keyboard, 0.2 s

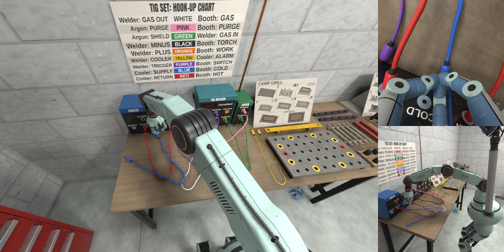R -183 612 549, 0 99 11, -100 0 -7, 0, tips 0 -9 144, 5 -1 147, -5 0 146. Base. Head -8 46. Camera 685, 0 72 69, 100 0 0

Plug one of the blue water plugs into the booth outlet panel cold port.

> a1 r8 s7 e7 j1 thumb 0 -24 10 index 33 19 20 middle -33 18 20
